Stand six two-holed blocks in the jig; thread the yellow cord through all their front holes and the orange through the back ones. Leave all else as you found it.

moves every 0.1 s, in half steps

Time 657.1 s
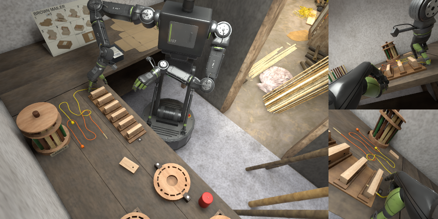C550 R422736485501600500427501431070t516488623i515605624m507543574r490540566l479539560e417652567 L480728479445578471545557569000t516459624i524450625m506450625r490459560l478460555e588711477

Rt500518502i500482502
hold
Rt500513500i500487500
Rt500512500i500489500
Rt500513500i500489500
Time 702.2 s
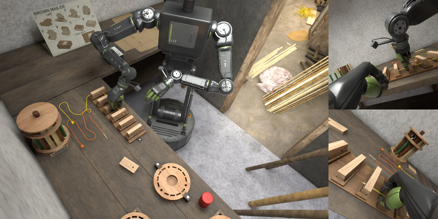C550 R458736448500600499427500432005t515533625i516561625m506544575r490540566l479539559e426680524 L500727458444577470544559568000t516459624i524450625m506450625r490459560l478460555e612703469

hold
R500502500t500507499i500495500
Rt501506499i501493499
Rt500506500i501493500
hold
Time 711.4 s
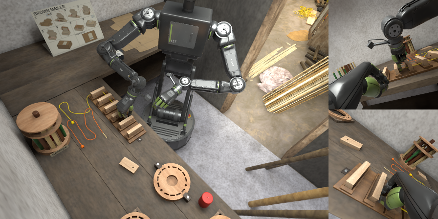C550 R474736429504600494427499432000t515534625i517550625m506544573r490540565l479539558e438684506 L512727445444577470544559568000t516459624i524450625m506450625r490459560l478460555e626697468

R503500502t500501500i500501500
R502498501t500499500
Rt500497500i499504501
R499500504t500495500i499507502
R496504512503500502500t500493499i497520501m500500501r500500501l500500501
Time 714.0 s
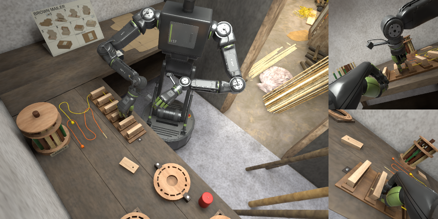C550 R475736430504600494427499432000t515537626i516553626m507544573r490540565l479539558e438684506 L512727445444577470544559568000t516459624i524450625m506450625r490459560l478460555e626697468

hold
hold
R502500501
Rt500502499i500499500
R500500503t500498499i499504500m500500501r500500501l500500501
R499500504t500495499i499508500m500500502
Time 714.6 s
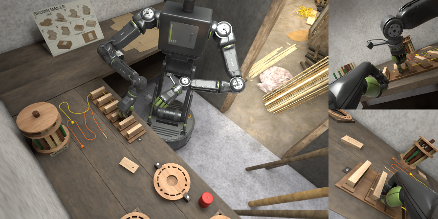C550 R475736430504600494427499432000t515537625i516554626m507544573r490540565l479539559e438684506 L512727444444577470544559568000t516459624i524450625m506450625r490459560l478460555e626697468

R494500511502500501500i499511500
R490500517503500502500t500496500i499508499
R486502519505500504500i500503499
R484502521505500504500
R486502519505500504500i500499500
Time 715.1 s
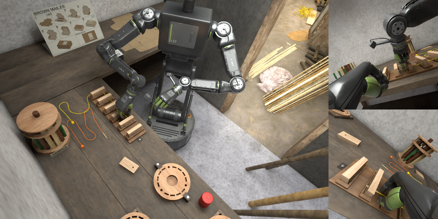C550 R471736433502600497427500432006t515532625i516562625m507544575r490540566l478539559e436684509 L512727445444577470544559568000t516459624i524450625m506450625r490459560l478460555e626697468

R491502516504500505500
R496502509
hold
hold
hold
R500502500t500506500i500495500
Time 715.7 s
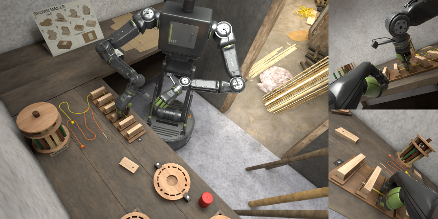C550 R470736435500600499427499432006t515532625i515561626m507544575r490540566l478539559e435683509 L512727444444577470544559568000t516459624i524450625m506450625r490459560l478460555e626697468

R498502499
Rt501506500i501494500
Rt501506500i501494500
Rt500506500i501494500
Rt500507500i501494499
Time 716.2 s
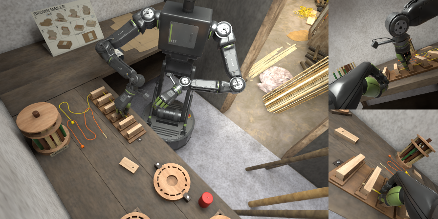C550 R469736435500600499427499432000t515539626i516554626m507544575r490540566l478539559e435683509 L512727445444577470544559568000t516459624i524450625m506450625r490459560l478460555e626697468

R505502496498500499500t500508499i501493498
R510502493497500498500i500496499
R513502490497500498500t500505498i500495499m500499499
R513500490497500498500t500506498i501493498r500500499l501500499
R516498489495500496500m500500498
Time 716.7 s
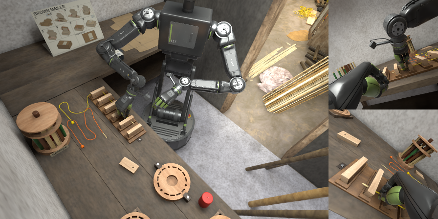C550 R472736432502600496427499432000t515540626i516554626m507543574r490540565l479539559e437684508 L512727444444577470544559568000t516459624i524450625m506450625r490459560l478460555e626697468

R517500488
R514500488497500498500
R511500488497500498500
Rr500501499
hold
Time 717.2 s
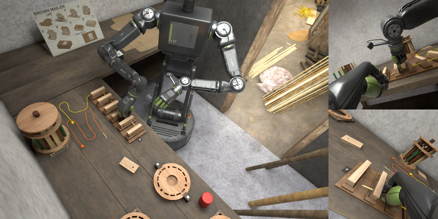C550 R475736430504600494427499432000t514539626i516553626m507544572r490540564l479539558e438685506 L512727445444577470544559568000t516459624i524450625m506450625r490459560l478460555e626697468

R503500500
hold
hold
L512502491
R502498501t501503499i501497499r500500501 L521502478
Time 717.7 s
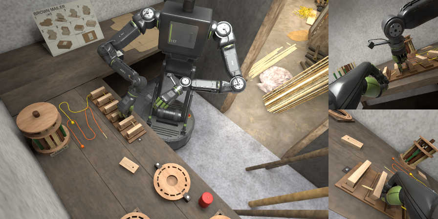C550 R475736430504600494427499432000t514539626i516553626m507544572r490541564l479539558e439685506 L513728443444577470544559568000t516459624i524450625m506450625r490459560l478460555e627696468

Rt501497499i500503500m500500501l500500501 L530500470
R502496501t501493499i499511501m500500502r500500502 L535500466
R500484503503500502500i498514501e499484492 L536500465
R503468502508500506500t500495499i498513500e503476480 L534500465
R509456494513500512500t500498499i500503498 L528500469
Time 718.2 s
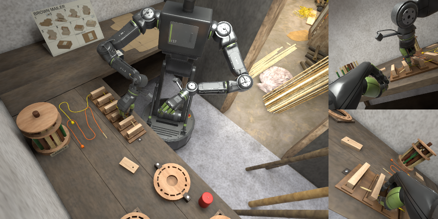C550 R475731429501600498427499432007t515532625i515564626m507544574r490541566l479539559e439682504 L522727434444577470544559568000t516459624i524450625m506450625r490459560l478460555e635692469

R518454486516500515500i500499499 L521502478
R532468471516500515500 L513502490
R540492463516500515500
R538516466516500515500
R529534474516500515500
